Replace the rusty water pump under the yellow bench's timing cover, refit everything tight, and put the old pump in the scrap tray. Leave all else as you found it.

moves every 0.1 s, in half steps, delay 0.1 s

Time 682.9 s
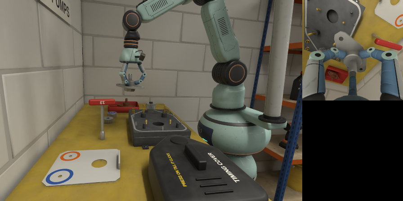C512 R483521432501600501401501487035t500475633i522512632m477514633e555419448

R619502475501466498500t500523482i471487476
R616512475499464497500
R586550481501462496500
R547590488501462496500
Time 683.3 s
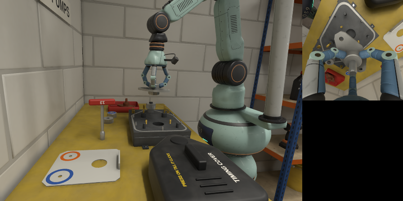C512 R510527427501600502409501458035t500476633i522512632m477514633e574412450

R516610494499464497500
R504610498499468497500
R502588501499476497500
R500560500498484499500
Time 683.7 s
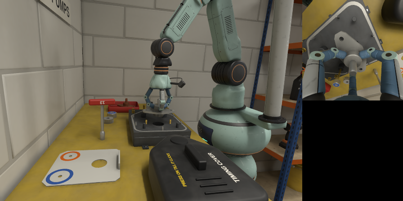C512 R512550426503600502422503437035t500476633i522512632m477514633e559418444

R500530500
R500508500500498500500
hold
hold
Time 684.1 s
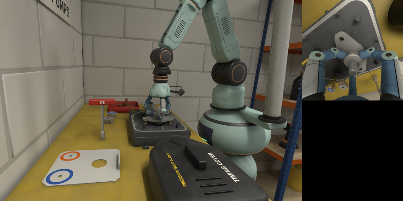C512 R512554426502600502425503434035t500476633i522512632m477514633e556419443

R500500500499496502500i471488476m528481475
R500504500498494503500
R502506501
R500508500
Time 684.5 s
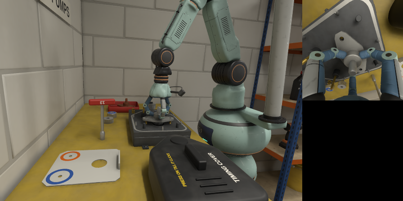C512 R513555426501600501427501432035t500476633i522513632m476514633e556419443

hold
hold
hold
R500506500
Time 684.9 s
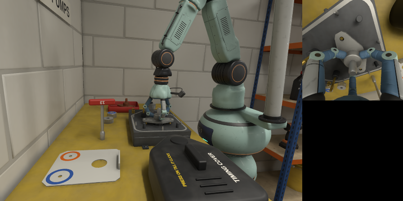C512 R513556426501600501427501432035t500476633i522513632m476514633e555420443

R500512500
R500514500
R498514499
R498516499
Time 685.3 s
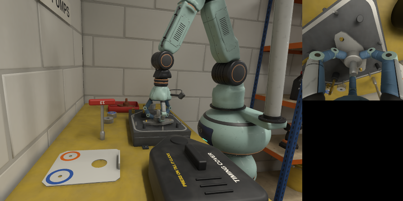C512 R513558426501600501427502432035t500476632i522513632m476514633e553421442

R498518499
R497518501500500500500i471488478
R497518501t500523484i473484477m530483475
R497522501
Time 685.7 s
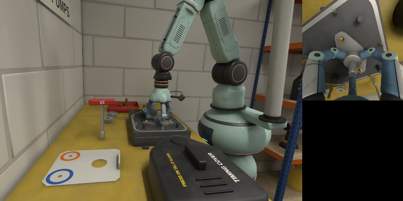C512 R513560426500600501427501432036t500475632i522513631m476513632e552421442

R497526501
hold
R500526500
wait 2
R499514502t500512494i484491491m517490491
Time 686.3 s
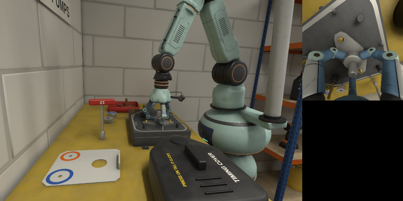C512 R513560426500600501426501432036t500475631i522513630m476513631e551421442

R499502502t500500501i499499501m501499501
R500500500t500498500i501501501m499501501
Rt500496500i503502500m497502501
Rt500496500i503503501m497502502
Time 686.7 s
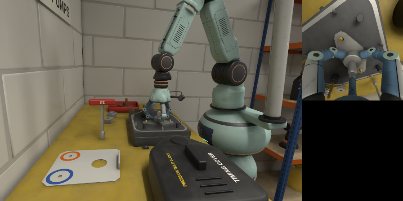C512 R513560426501600501427501432040t500473632i524513631m474514632e552421442

hold
Rt500497501i502501501m499501501
R500500500i502501501
Rt500498501i502501501m499501500
Ri502501501
Rt500499501i502501501
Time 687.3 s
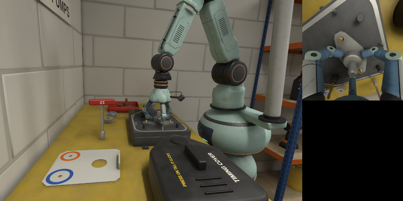C512 R512560426501600501427501432049t500468633i528516633m472516633e552421442

hold
R500496500
R500480500
R500460500
R502434501
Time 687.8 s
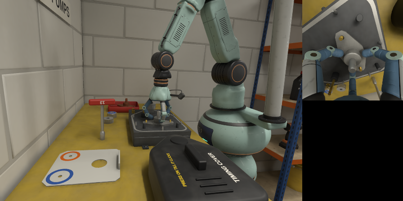C512 R512555426501600501427501432049t500467634i528516633m471516633e555419443

R502418501
R500428500
R498448499
R500474500
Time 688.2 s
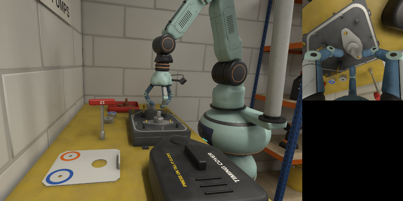C512 R513541426501600501427501432049t500467634i528516633m471516633e566415447

R500492500
hold
hold
B499500500
B490500500
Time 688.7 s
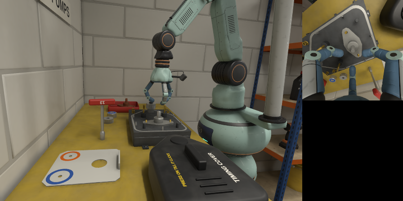C512 R513539426501600501427502432049t500467634i528516633m471516633e568414448

B477500499
B467500499
B468500499
B481500499
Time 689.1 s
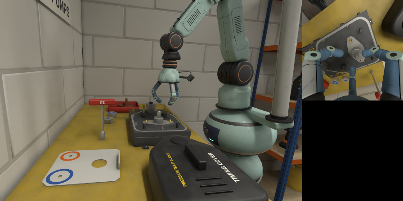C512 R525539429501600501426501432049t500467634i528516633m471516633e580414450

hold
hold
hold
hold
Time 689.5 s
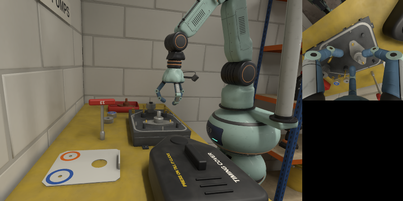C512 R525539429501600501426502432049t500467634i528516633m471516633e581414450

hold
hold
hold
hold
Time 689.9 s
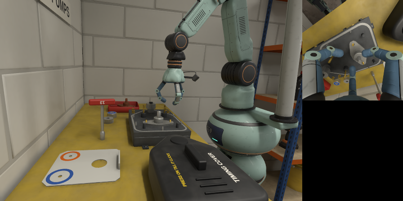C512 R525539429501600501426502432049t500467634i528516633m471516633e581414450

hold
R501476506t500507499i494496499m506497499
R501458520t500503499i496498499m504498499
R503466560500502500500t500510495i487492493m514492493
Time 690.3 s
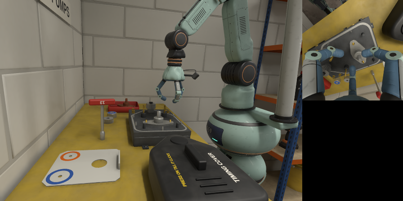C512 R525534431501600501426501432042t500472633i525514633m475515633e585413452

R506488601t500506500i495497500m505497500
R506500623500502500500t500505500m503498501
R507508628t500503500i498499500m502499500
R505524627502502501500t500512493i485492490m515491490
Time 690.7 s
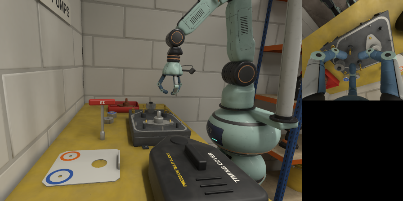C512 R527533455501600500425500433029t500478632i520511632m480511632e590412456

R506542615t500502499i495497498m505497498
R504574575503502499500t500507497i488493494m512493494
R501602534t500493504i508505506m492505506
R500594510502502501500m492505505
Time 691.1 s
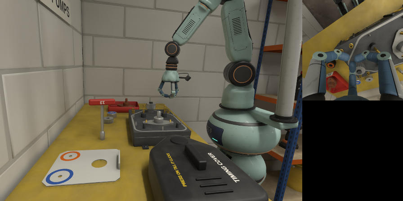C512 R527548472501600500424501434009t500484629i509505627m491505627e576415460

R501568503
R502534501
hold
Rt500500501
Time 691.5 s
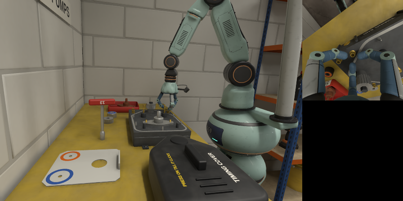C512 R527557472500600500424500435027t500478632i518511632m482511632e568419462

hold
R500502500
R501510498
R503520499
R502522501
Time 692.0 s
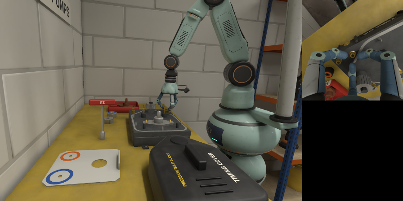C512 R528559472500600500424500435028t500478633i519511632m481511632e566420462

R500520500
R500512500
hold
hold
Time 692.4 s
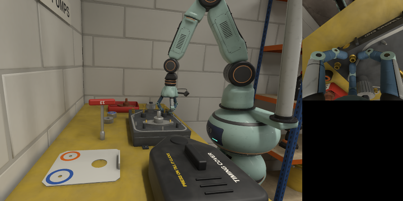C512 R528562472500600500424500435028t500478633i519511632m481511632e563421463

R500500500
Rt500506499i496498500m504498500
hold
Rt500505500i496497500m504498500
Rt500503500i496497500m504498500
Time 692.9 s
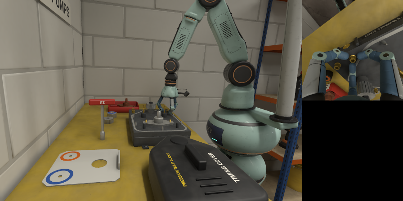C512 R528562472500600500424500435020t500483632i516510632m484509632e563421463

Rt500503500i496497500m504498500
Rt500504500i496498500m504497500
Rt500504500i496498500m504497500
Rt500501500i498499500m500499500
